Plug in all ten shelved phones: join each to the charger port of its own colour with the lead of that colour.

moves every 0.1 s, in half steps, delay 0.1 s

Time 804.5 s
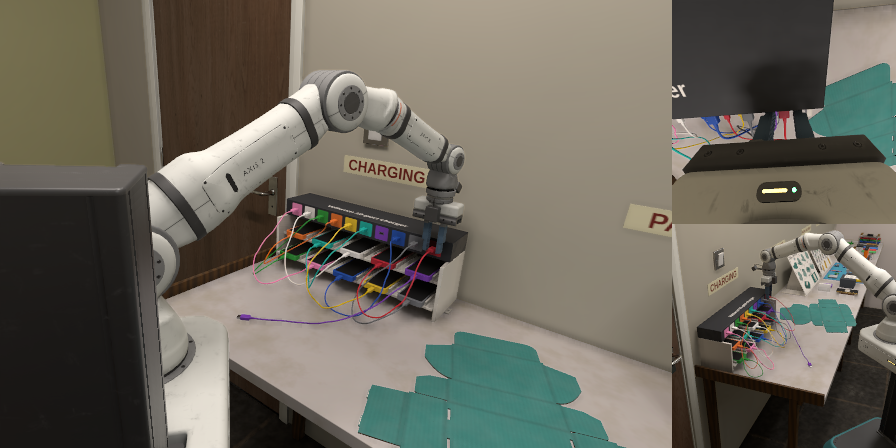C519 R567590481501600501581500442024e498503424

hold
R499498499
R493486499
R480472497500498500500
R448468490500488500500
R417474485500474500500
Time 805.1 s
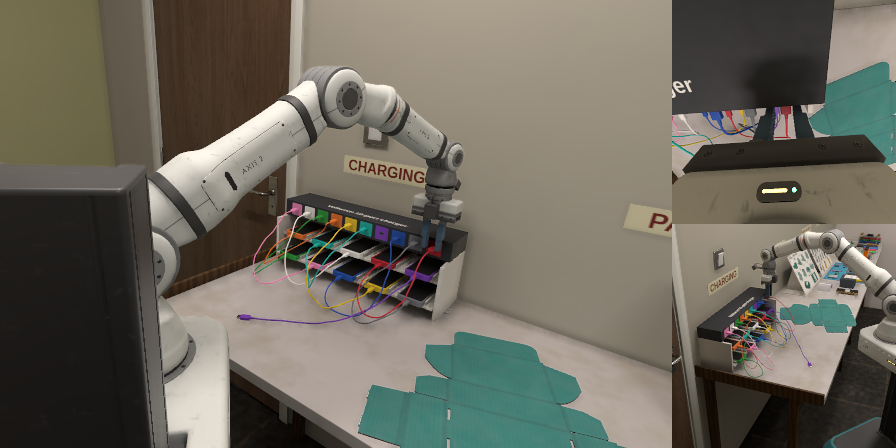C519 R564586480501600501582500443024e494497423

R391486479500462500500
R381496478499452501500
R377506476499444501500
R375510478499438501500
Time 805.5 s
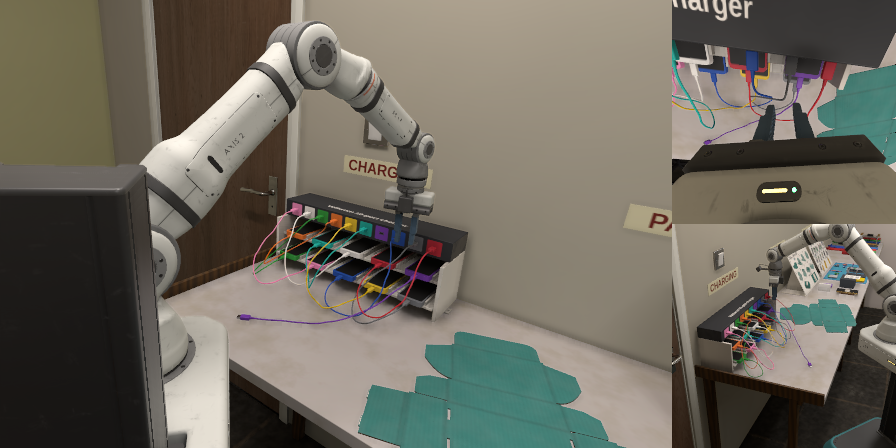C519 R541584476501600501595499469024e480482418

R374514476499434501500
R377514476499432501500
R377518476499428501500
R377520476499426501500
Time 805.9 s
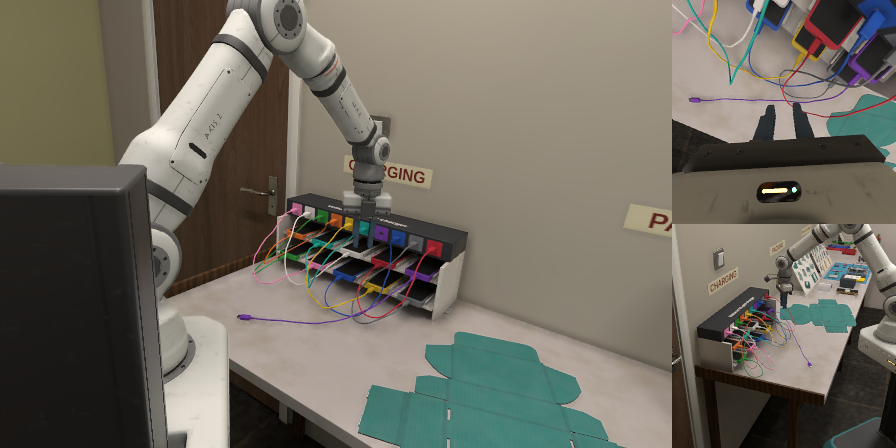C519 R515587472501600500599499517024e466472414

R378522478500426503500
R380524479500426503500
R381530478500428500500
R381538478500428500500
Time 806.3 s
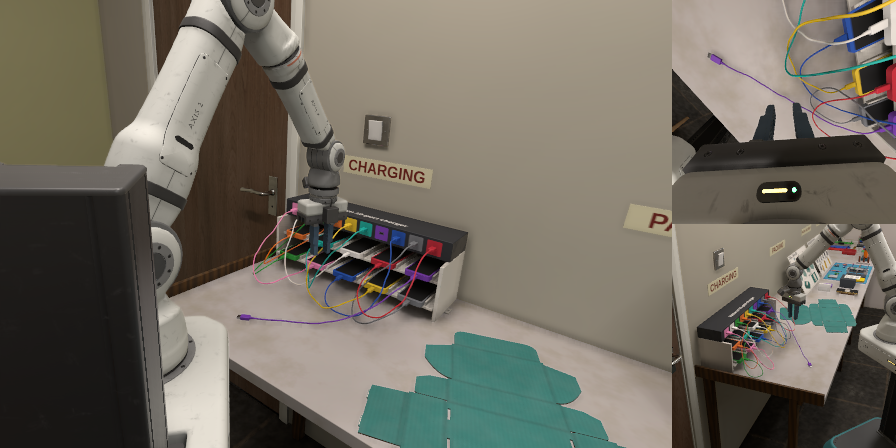C519 R490593467500600500576500565024e455467411

R384546478499432501500
R388554479499436501500
R398566481499442501500
R408578482500448503500
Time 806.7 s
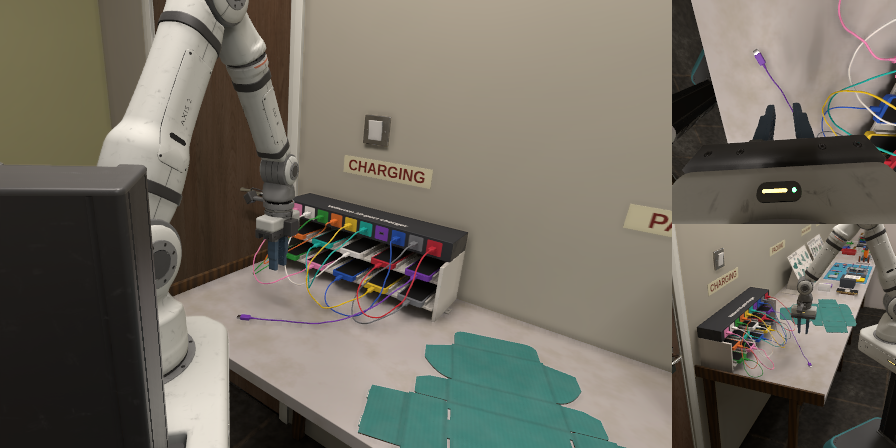C519 R466603463501600500537500593024e447468415

R431586488501456501500
R452588492501466501500
R475572494500480500500
R489550497
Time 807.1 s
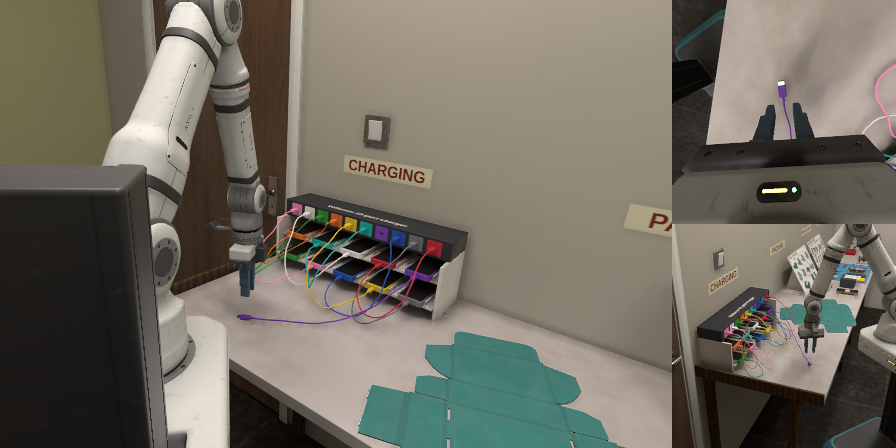C519 R452621460500600500508500600024e445476429

R497526500
R500508500
hold
hold
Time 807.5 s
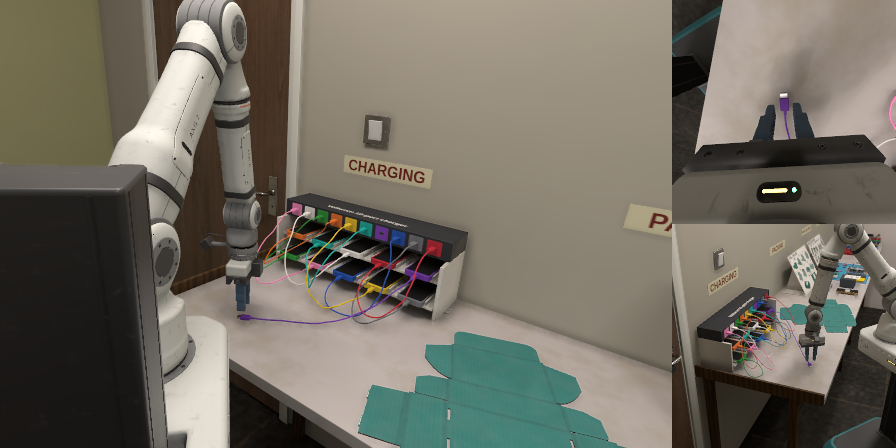C519 R452626460501600500507500600024e445479432

R507508499
R510516499
R510528499500502500500
R504534499
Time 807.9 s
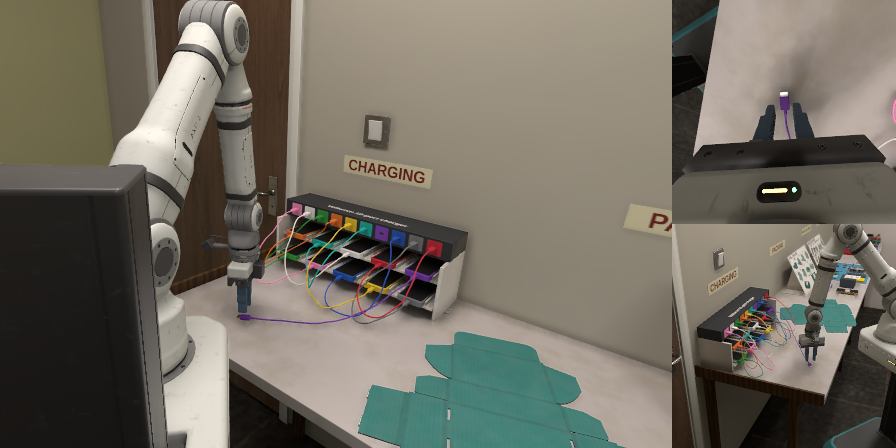C519 R453628460501600500507500600024e447481435

R500532500
R500522500
R500514500
R500508500
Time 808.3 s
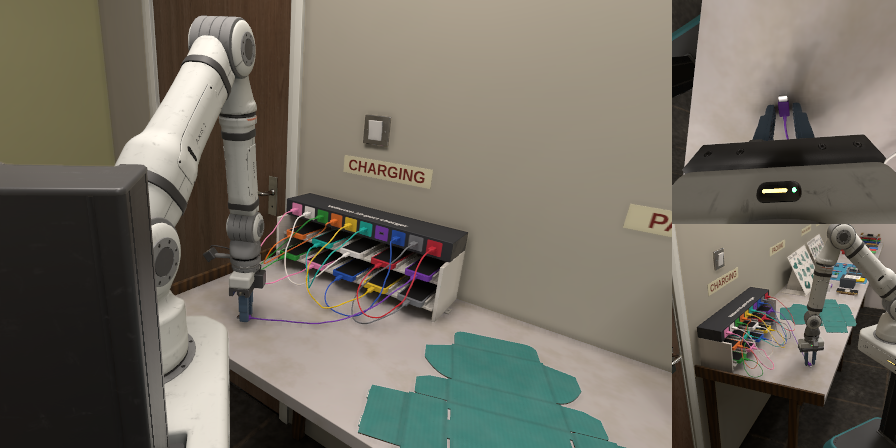C519 R453634460501600500508500600024e448485439

R500504500
hold
hold
R500502500499500501476
hold
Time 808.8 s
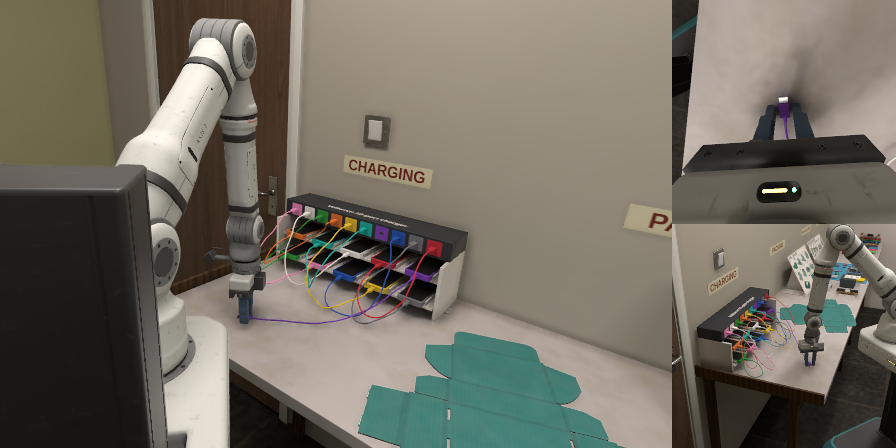C519 R454634460501600500508500600024e448485439

hold
hold
hold
hold
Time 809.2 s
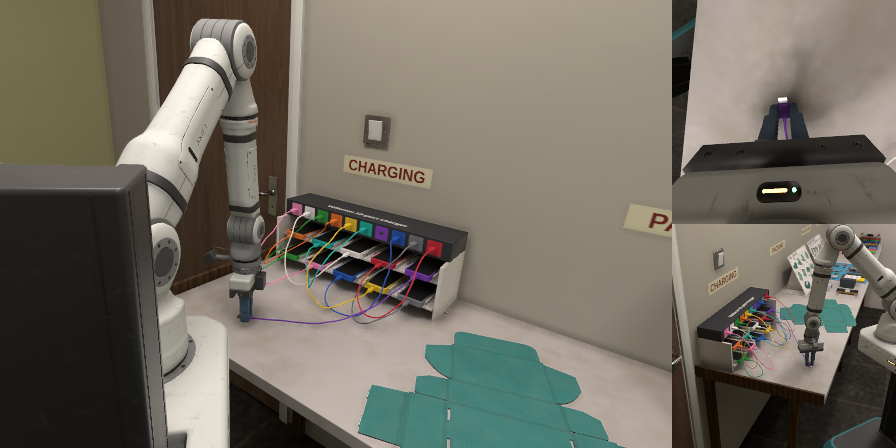C519 R454634460500600500508500600014e448485439

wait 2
R507484496
R516460496500504500500
R534430500500520500500
R551408500500538500500
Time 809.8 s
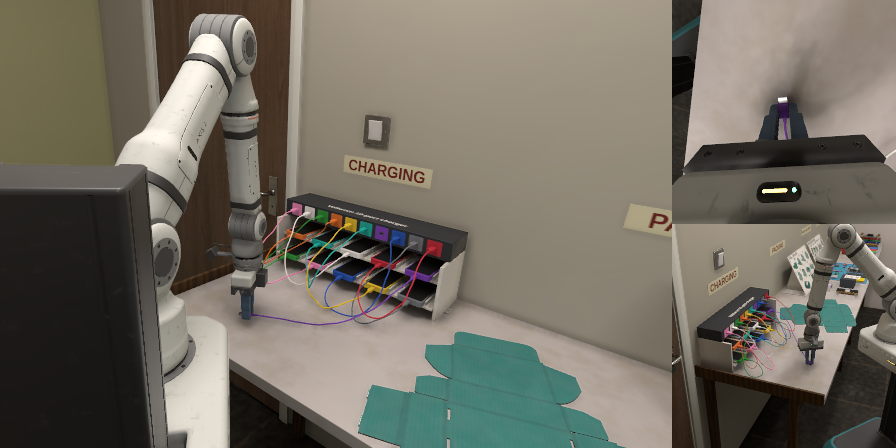C519 R456629460500600500510500599014e449480433

R566396504500554500500
R576394505500568500500
R585396511499578499500
R591402514499586499500
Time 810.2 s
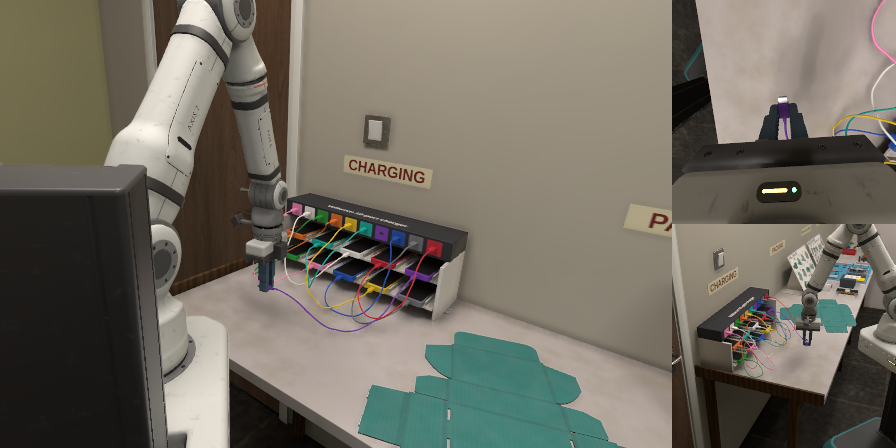C519 R470607460500600501550500586014e452468414

R595412521499588499500
R596424528500590500500
R601438538500590500500
R606452546500590500500
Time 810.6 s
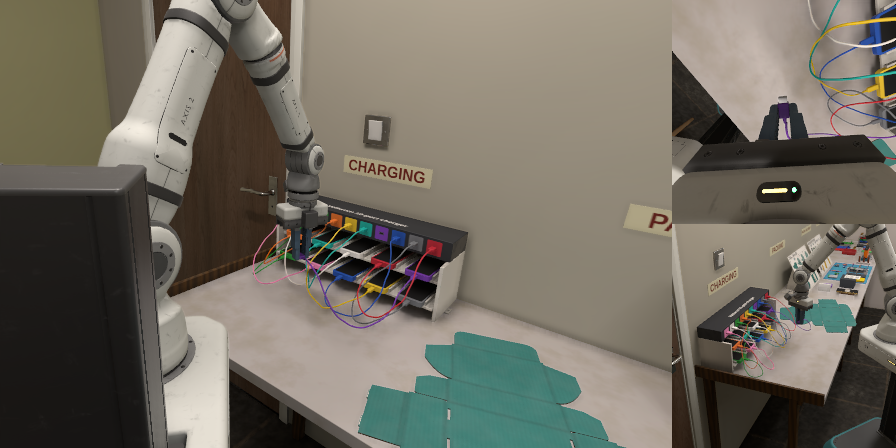C519 R490589465500600501592500539014e456467409

R611468559499588499500
R611484570500586497500
R604506583501580499500
R597520590501572499500
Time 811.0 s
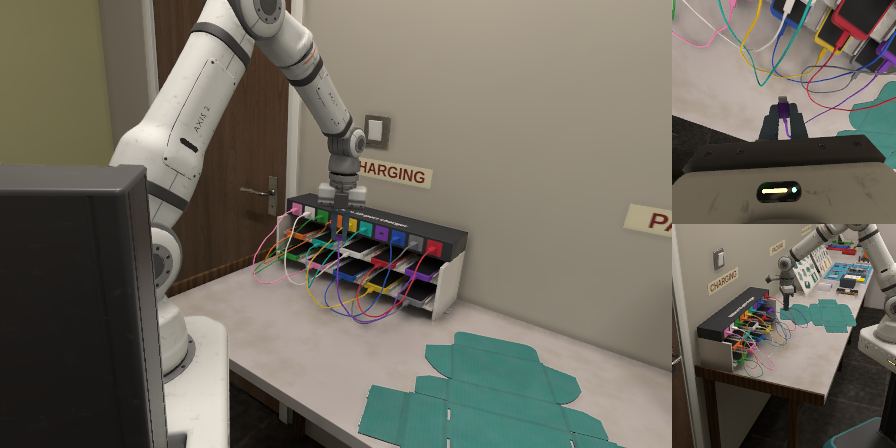C519 R512583478500600500597500477014e468476418

R585530590501558499500
R571530585501542499500
R550522566501524499500
R533514547
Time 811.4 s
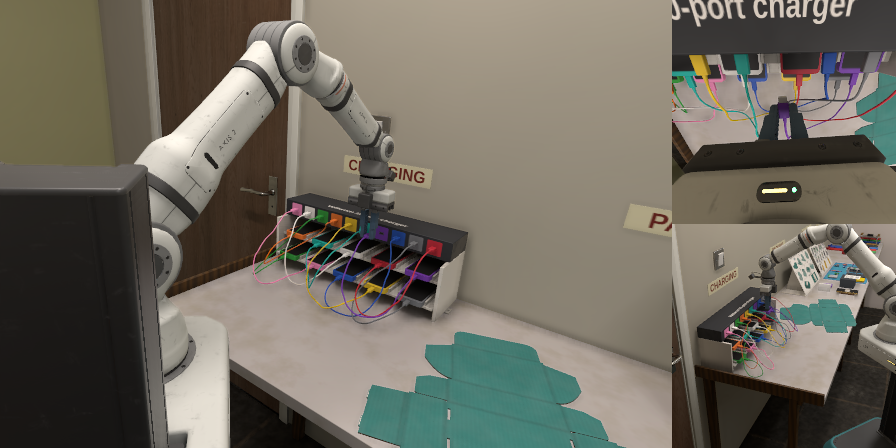C519 R529589496500600500582500443014e479491431

R516506524
hold
hold
hold
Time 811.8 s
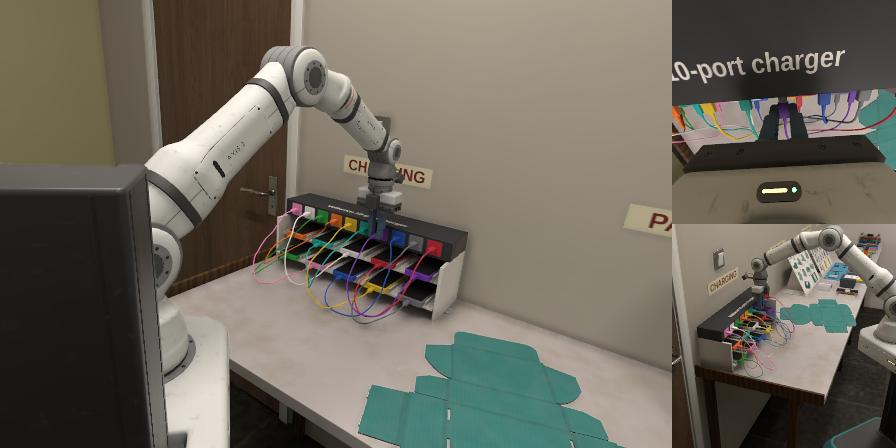C519 R532590500500600500581500441014e480494433

hold
R504500504
R509500506
R510500507
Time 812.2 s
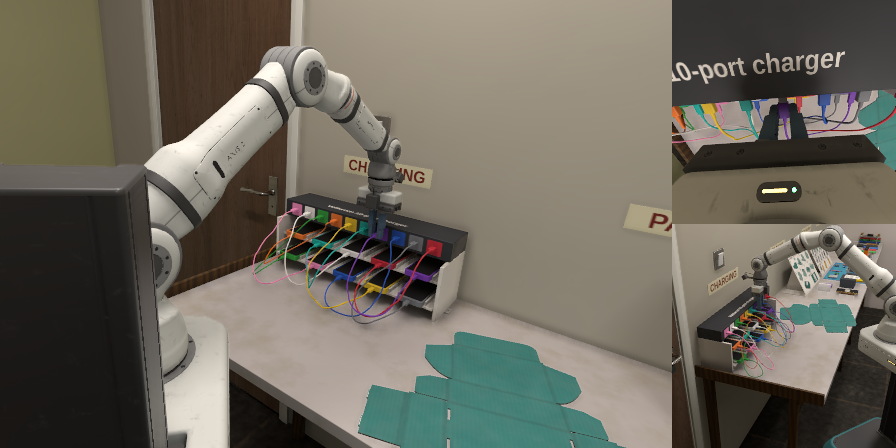C519 R533590501501600501581500442014e481495433

R507500507
R507500510
R509500514
R511500517
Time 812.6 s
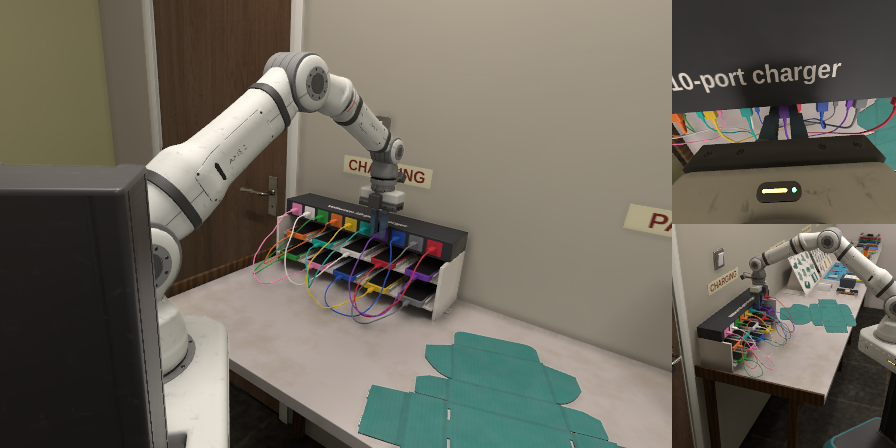C519 R534590502500600500581500441014e482497435

R514500520
R513500518
hold
hold
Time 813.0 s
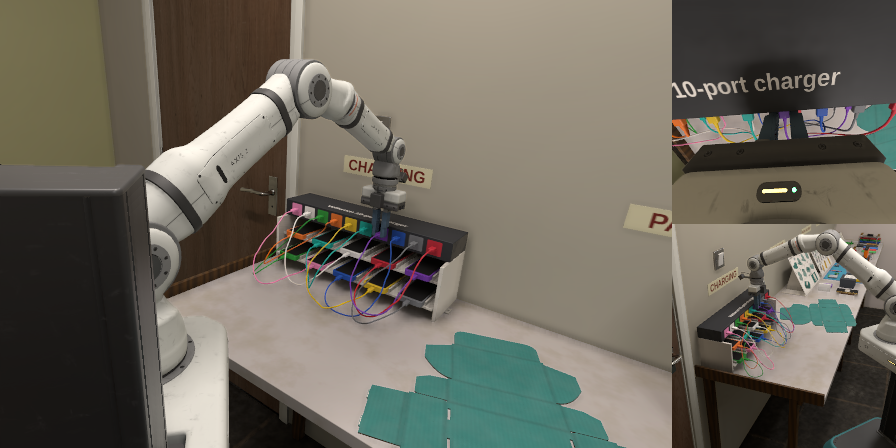C519 R535590503499600499581500441014e483500436

hold
hold
R503500506
R499500501503500497510
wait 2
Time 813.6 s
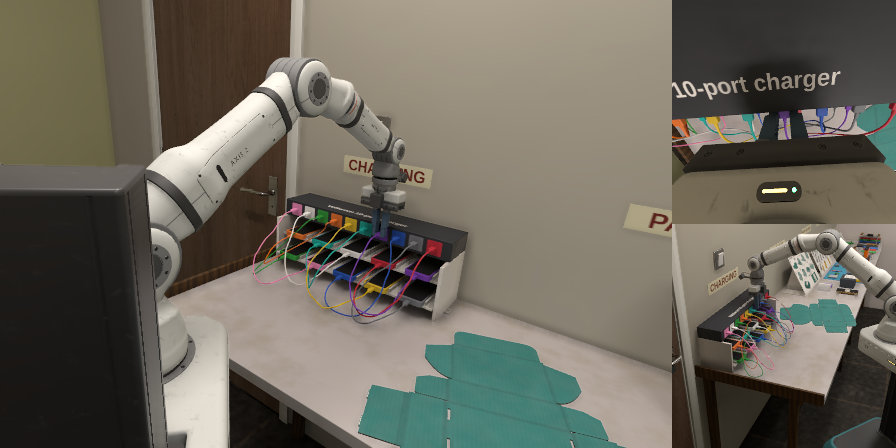C519 R535590503500600500581500441014e482498435

hold
hold
hold
R499480496
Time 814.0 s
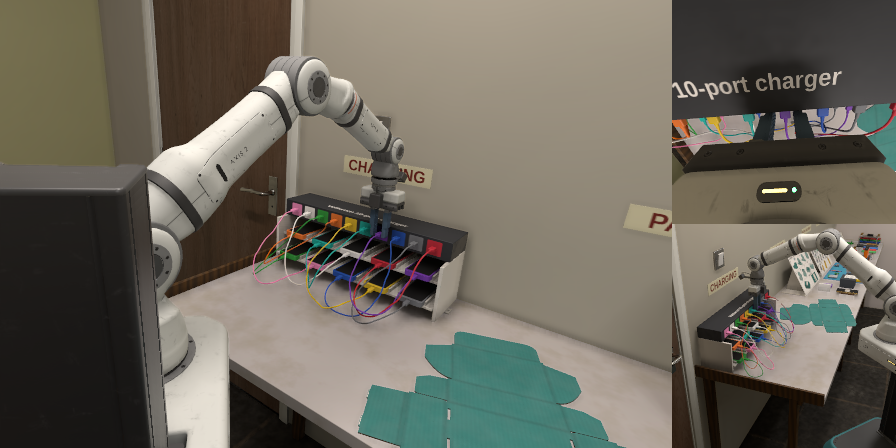C519 R535590504501600500581500441024e482498435

R494460489
R480436472
R466424452500500500540
R449424429500500500540
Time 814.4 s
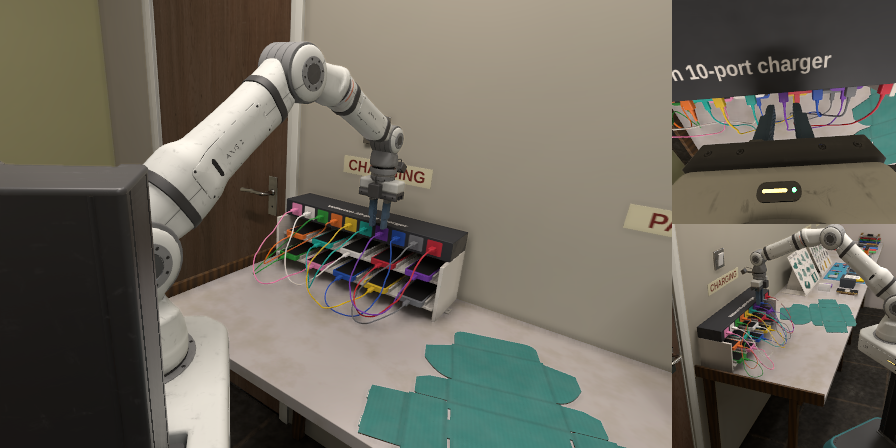C519 R531578498501600501581500441024e477489429

R436436411500500500540
R429452401499500501540
R427466397499500501540
R429480401499500501535
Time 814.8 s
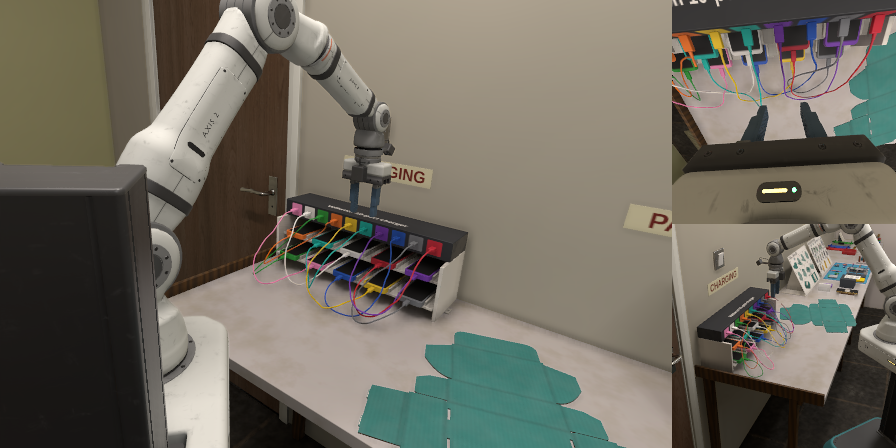C519 R517568479501600501581500441054e465471412

R435488410
R450494431
R467498453
R483500477
